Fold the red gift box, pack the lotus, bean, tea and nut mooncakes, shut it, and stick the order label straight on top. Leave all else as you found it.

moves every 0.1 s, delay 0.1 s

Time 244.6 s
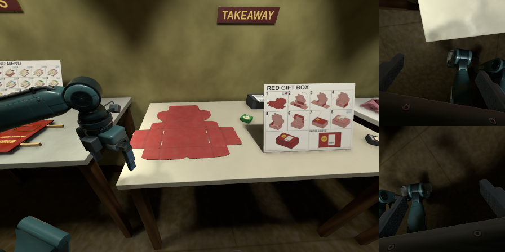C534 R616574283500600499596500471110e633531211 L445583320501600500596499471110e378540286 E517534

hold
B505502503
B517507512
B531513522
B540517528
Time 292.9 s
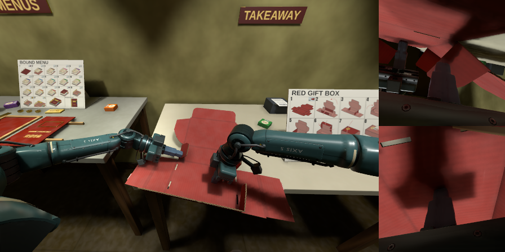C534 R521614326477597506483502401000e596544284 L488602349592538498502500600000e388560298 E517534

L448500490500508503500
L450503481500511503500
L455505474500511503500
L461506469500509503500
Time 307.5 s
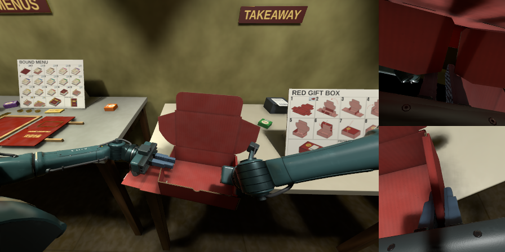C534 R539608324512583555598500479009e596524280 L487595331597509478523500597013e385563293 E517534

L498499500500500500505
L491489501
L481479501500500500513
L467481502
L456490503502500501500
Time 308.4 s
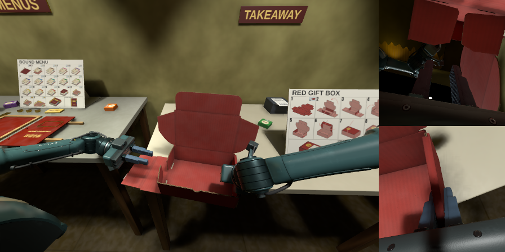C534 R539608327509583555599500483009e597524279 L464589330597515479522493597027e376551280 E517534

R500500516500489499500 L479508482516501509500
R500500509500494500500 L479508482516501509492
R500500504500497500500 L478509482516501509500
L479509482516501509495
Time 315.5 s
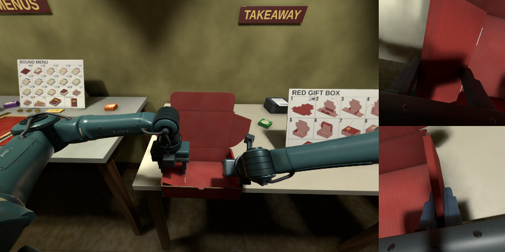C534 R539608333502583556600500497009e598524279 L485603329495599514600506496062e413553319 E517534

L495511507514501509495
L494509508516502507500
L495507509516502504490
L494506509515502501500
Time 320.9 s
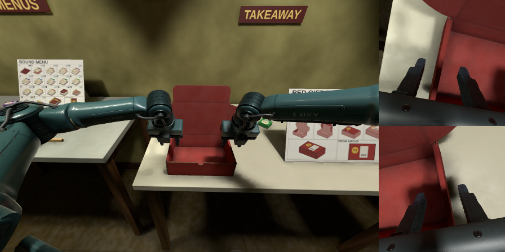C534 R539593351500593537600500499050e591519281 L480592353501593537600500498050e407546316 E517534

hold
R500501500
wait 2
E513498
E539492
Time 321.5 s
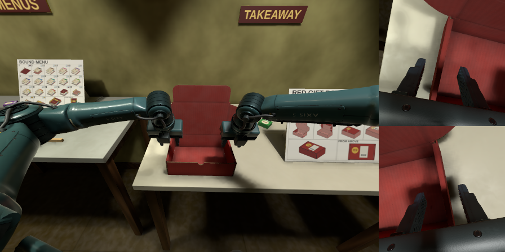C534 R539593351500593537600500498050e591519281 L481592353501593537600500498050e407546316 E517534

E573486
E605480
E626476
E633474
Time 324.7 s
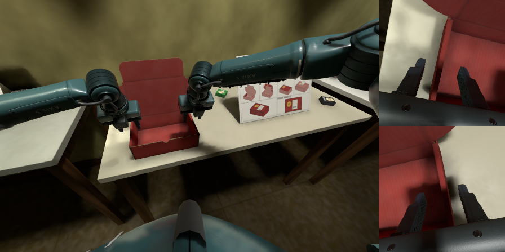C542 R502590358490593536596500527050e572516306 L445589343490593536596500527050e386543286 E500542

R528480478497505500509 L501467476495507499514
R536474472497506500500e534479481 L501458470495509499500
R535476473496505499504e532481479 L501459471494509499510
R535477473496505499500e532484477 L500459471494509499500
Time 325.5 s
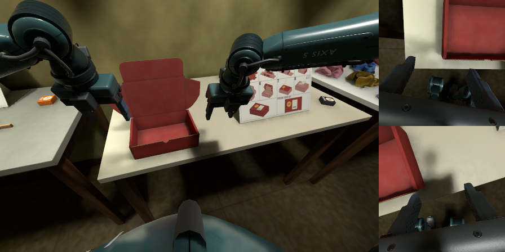C542 R528572338495595529599501514071e599504288 L446559321498597524600501504079e381530280 E500542

R536476473496506500504 L500486490497503499500
R535476473496505499500
R535477473496505499504
R535477473496505499500 L500500500
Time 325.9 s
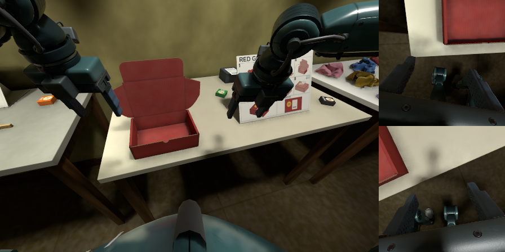C542 R543562327498597525600501506079e611503275 L445553317500598521600500500079e381528280 E500542

R533478474496505499500
R521486483
hold
hold
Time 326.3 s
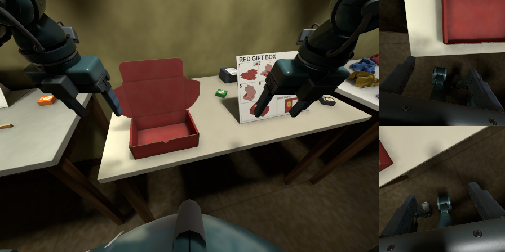C542 R553555318499598521600500501080e618506267 L445553317500598521600500501079e381528280 E500542

hold
hold
hold
R500499501
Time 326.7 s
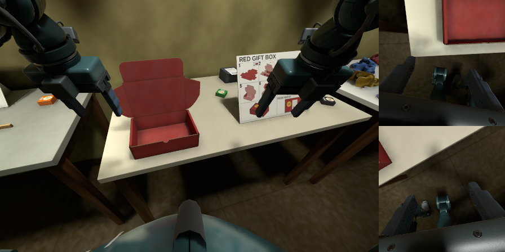C542 R553555318500598521600500501080e618505267 L446553317500598521600500501079e381528280 E500542

R501499501 L500499500
hold
R501500500500501500500
R500500500
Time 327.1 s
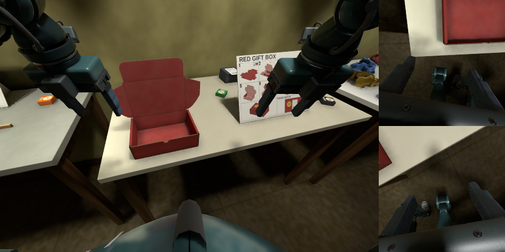C542 R554554319500598521600500500080e618506267 L446553317500598521600500501079e381528280 E500542

Re499497498
hold
hold
R500498500 L500498500
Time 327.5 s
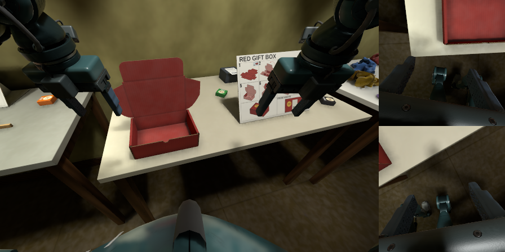C542 R554554319500598521600500500080e617505267 L446553317500598521600500501079e382528280 E500542

R500494500e500493500 L500494500e500491499
R500487500e500486500 L500487500e500484499
R500480500e500480500 L500480500e500479500
R500475500e500478500 L500476500e501477501
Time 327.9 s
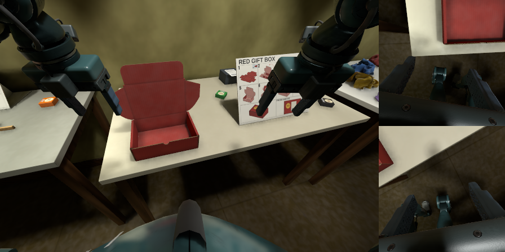C542 R554554319500598521600500500080e617504267 L446552317500598521600500501079e382527280 E500542

R500472500e499476500 L500473500e501475501
R500476500e500477500 L500475500e501476501
R500478500e500478500 L500477500e500478500
R500479500e500478500 L500478500e500478500
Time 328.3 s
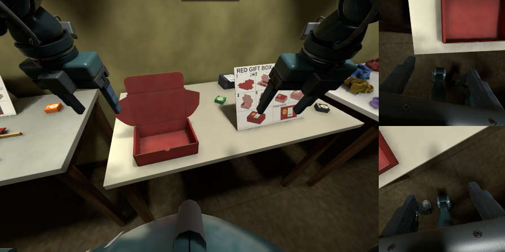C542 R554553319500598521600500500080e617504267 L446551318500598521600500501079e382527280 E500542

R500479500e500478500 L500480500e500479500
R500479500e500478500 L500479500e500478500
R500479500e500479500 L500479500e500478500
R500478500e500479500 L500478500e500478500
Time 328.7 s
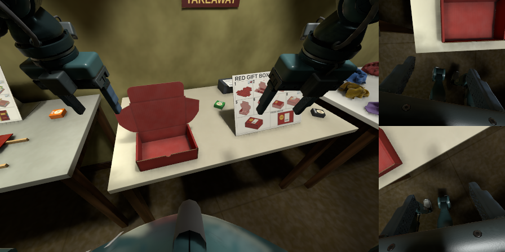C542 R554553319500598521600500500080e617504267 L446551318500598521600500501079e382527280 E500542

R500479500e500479500 L500479500e500479500
R500481500e500479500 L500481500e500479500
R500486500e501480500 L500486500e499482499
R500492500e501488501 L500492500e499489499
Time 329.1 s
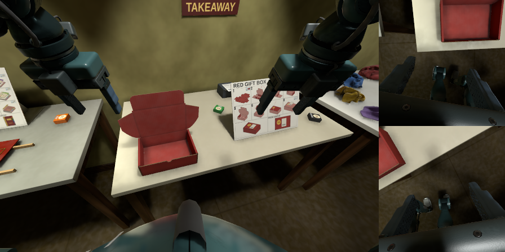C542 R554554319500598521600500500080e617504267 L446552317500598521600500501079e382527280 E500542

hold
L500500500
hold
hold
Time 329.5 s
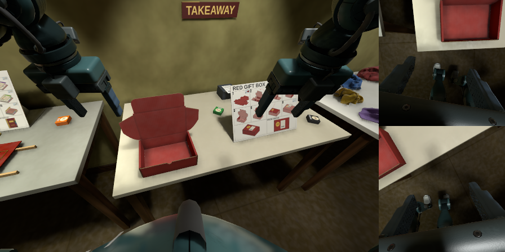C542 R554554318500598521600500500080e617505267 L446553317500598520600500501079e381528280 E500542

hold
hold
B501503501
B501506502
B502510503
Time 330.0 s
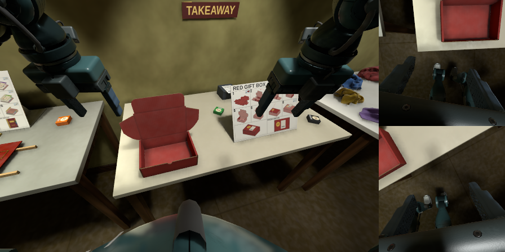C542 R553554319500598521600500500080e617505267 L446553317500598521600500501079e381528280 E500542

B502512504
B503515505
B503518506
B503521506
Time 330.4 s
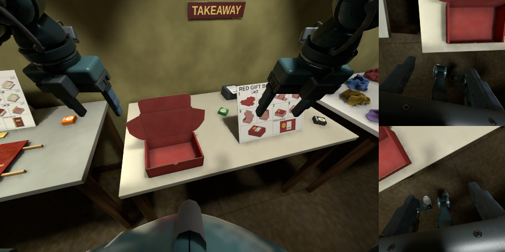C542 R554554319500598521600500500080e617505267 L446553317500598521600500501079e381528280 E500542

B504523507
B504525508
B505528509
B505530510
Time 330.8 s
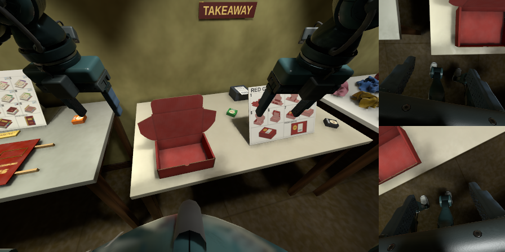C542 R554554319500598521600500500080e617505267 L446553317500598521600500501079e381528280 E500542

B505532511
B505534511
B506536511
B507536511
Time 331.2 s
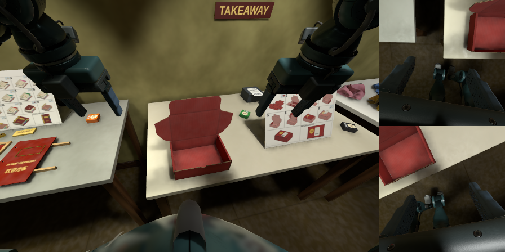C542 R554554319500598521600500500080e617505267 L446553317500598521600500501079e381528280 E500542

B507538512
B506539513
B506540513
B507540513
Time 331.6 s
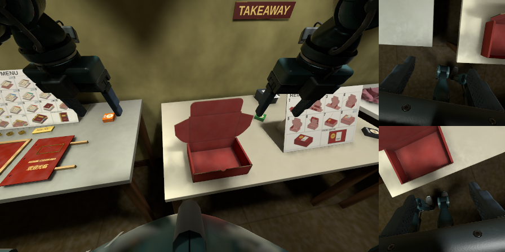C542 R554554319500598521600500500080e618505267 L446553317500598521600500501079e382528280 E500542

B507541513
B507540513
B506540513
B506540513
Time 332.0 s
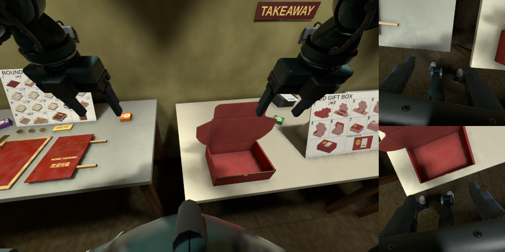C542 R554554318500598521600500500080e618505267 L446553317500598520600500501079e382528280 E500542

B506540513
B507538512
B507537512
B506536512
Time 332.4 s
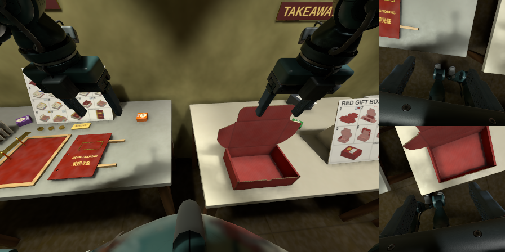C542 R554554318500598521600500500080e617505267 L446553317500598521600500501079e381528280 E500542

B505535511
B505533510
B505531510
B505529510
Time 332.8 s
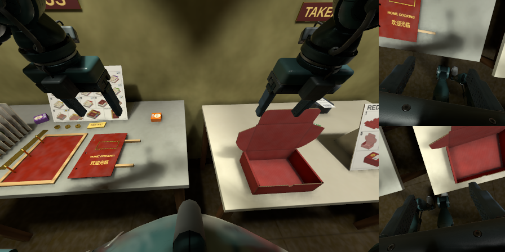C542 R554554319500598521600500500080e618505267 L446553317500598521600500501079e381528280 E500542

B505526509
B505524507
B504521506
B503519506
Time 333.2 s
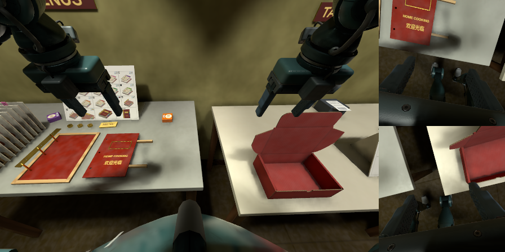C542 R554554318500598521600500500080e618505267 L446553317500598520600500501079e381528280 E500542

B502516506
B502514505
B502511503
B502508502
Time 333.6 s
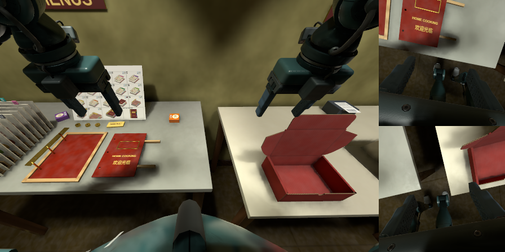C542 R554554319500598521600500500080e618505267 L446553317500598521600500501079e382528280 E500542

B501504501
hold
B501502500
B502505500
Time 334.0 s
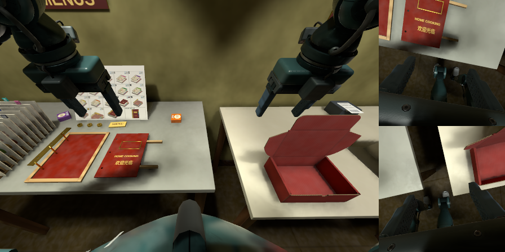C542 R554554319500598521600500500080e617505267 L446553317500598521600500501079e381528280 E500542

B503508500
B505511500
B506514500
B508518500
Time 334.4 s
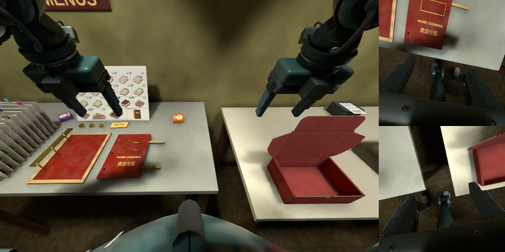C542 R553554319500598521600500500080e617505267 L446553317500598521600500501079e381528280 E500542

B509520501
B510523501
B511525500
B512528500
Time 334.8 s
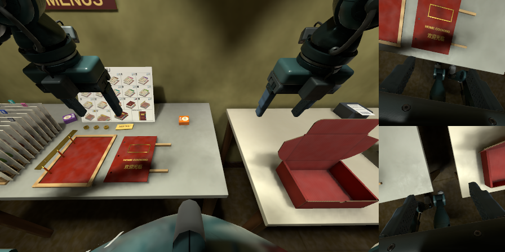C542 R554554319500598521600500500080e617505267 L446553317500598521600500501079e381528280 E500542

B513530500
B514532500
B515533500
B515535500
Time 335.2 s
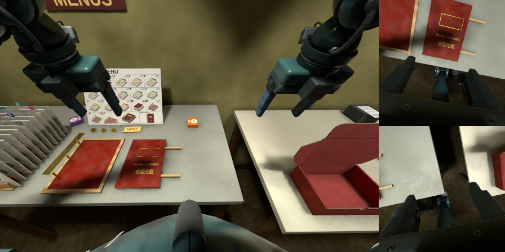C542 R554554319500598521600500500080e618505267 L446553317500598521600500501079e381528280 E500542

B516537500
B517538501
B517539501
B517540500
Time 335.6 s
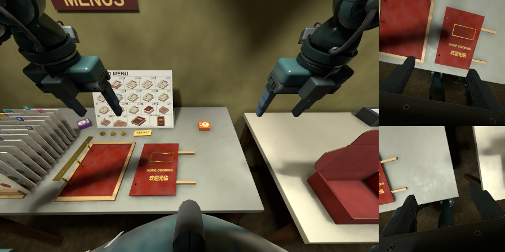C542 R554554319500598521600500500080e617505267 L446553317500598521600500501079e381528280 E500542

B518540500
B518541500
B518541500
B518540500
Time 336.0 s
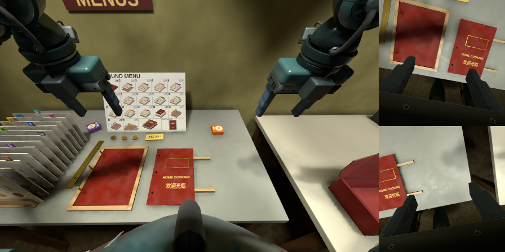C542 R554554318500598521600500500080e617505267 L446553317500598520600500501079e381528279 E500542

B517539501
B517539501
B517538500
B516537500
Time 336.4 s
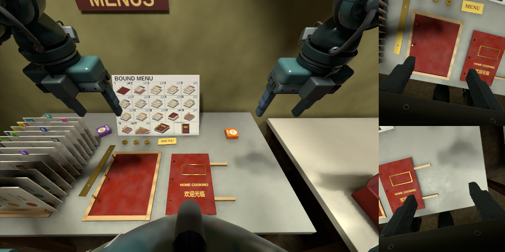C542 R554554319500598521600500500080e617505267 L446553317500598521600500501079e381528280 E500542

B515535500
B515534500
B514532500
B513530501
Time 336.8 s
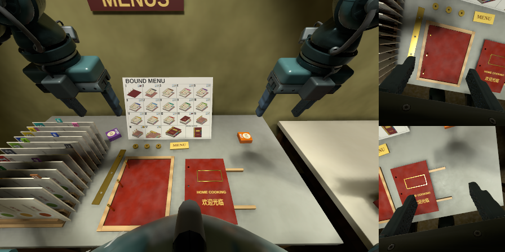C542 R554554318500598521600500500080e618505267 L446553317500598520600500501079e382528280 E500542

B512528501
B511525500
B510523500
B509520500
